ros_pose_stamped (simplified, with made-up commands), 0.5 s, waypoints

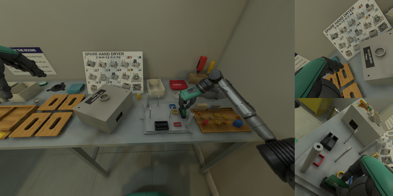R 522 -224 61, 0 3 -100, 1 100 3, 0, tips 16 35 124, 16 56 126, 6 45 63, -10 43 56, -22 42 51. L 416 364 311, 0 0 -100, -100 0 0, 96, tips 15 12 123, 21 -106 124, 4 -106 125, -13 -107 122, -28 -104 102. Base. Camera 144 -2 479, 75 -3 -66, -3 -100 0
right_pose: {position: {x: 0.5218, y: -0.2242, z: 0.0611}, orientation: {x: -0.004, y: -1.000, z: -0.013, w: 0.002}}
right_gripper: {position: 0.0002}
right_thumb: {thumb_x: 0.0157, thumb_y: 0.0352, thumb_z: 0.1237}
right_index: {index_x: 0.0160, index_y: 0.0558, index_z: 0.1256}
right_middle: {middle_x: 0.0063, middle_y: 0.0450, middle_z: 0.0631}
right_ring: {ring_x: -0.0102, ring_y: 0.0435, ring_z: 0.0558}
right_little: {little_x: -0.0221, little_y: 0.0418, little_z: 0.0511}
left_pose: {position: {x: 0.4158, y: 0.3640, z: 0.3112}, orientation: {x: 0.708, y: -0.707, z: -0.001, w: 0.001}}
left_gripper: {position: 0.0960}
left_thumb: {thumb_x: 0.0151, thumb_y: 0.0120, thumb_z: 0.1231}
left_index: {index_x: 0.0211, index_y: -0.1057, index_z: 0.1242}
left_middle: {middle_x: 0.0040, middle_y: -0.1062, middle_z: 0.1253}
left_ring: {ring_x: -0.0125, ring_y: -0.1069, ring_z: 0.1216}
left_little: {little_x: -0.0281, little_y: -0.1044, little_z: 0.1022}
base: {forward: 0.0000, left: 0.0000, turn_left: 0.000}

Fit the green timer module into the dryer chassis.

right_pose: {position: {x: 0.5212, y: -0.2236, z: 0.0657}, orientation: {x: -0.004, y: -1.000, z: -0.012, w: 0.004}}
right_gripper: {position: 0.0064}
right_thumb: {thumb_x: 0.0156, thumb_y: 0.0299, thumb_z: 0.1239}
right_index: {index_x: 0.0151, index_y: 0.0622, index_z: 0.1259}
right_middle: {middle_x: 0.0063, middle_y: 0.0450, middle_z: 0.0640}
right_ring: {ring_x: -0.0103, ring_y: 0.0437, ring_z: 0.0555}
right_little: {little_x: -0.0218, little_y: 0.0418, little_z: 0.0512}
left_pose: {position: {x: 0.4168, y: 0.3637, z: 0.3114}, orientation: {x: 0.708, y: -0.707, z: -0.001, w: 0.001}}
base: {forward: 0.0000, left: 0.0001, turn_left: 0.000}
